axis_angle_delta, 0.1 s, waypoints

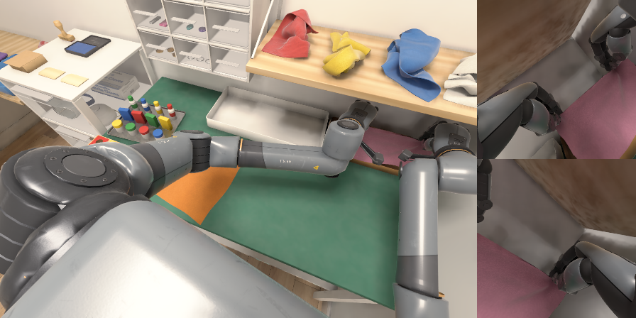R 705 -228 153, 55 -2 -84, 84 -4 55, 0, tips 16 49 120, 24 54 124, 6 56 125, -13 49 121. L 673 -49 152, 54 -7 -84, -83 9 -55, 0, tips 16 -49 120, 25 -58 124, 6 -57 124, -13 -54 121. Base. Camera 111 37 611, 48 29 -83, 52 -85 0

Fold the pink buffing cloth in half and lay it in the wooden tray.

right position: 1.5 0.4 -1.0; rotation: 0.54 0.84 -0.02 0.9; thumb: 0.6 2.3 -1.4; index: -0.2 -1.8 -0.9; middle: 0.0 -1.2 -0.6; ring: 0.0 0.0 0.0
left position: 1.5 0.4 -1.0; rotation: 0.33 0.87 -0.36 1.2; thumb: 0.6 -2.3 -1.4; index: -0.2 1.7 -0.8; middle: 0.0 0.9 -0.5; ring: 0.0 -0.1 0.0
base: 0.0 0.0 0.0
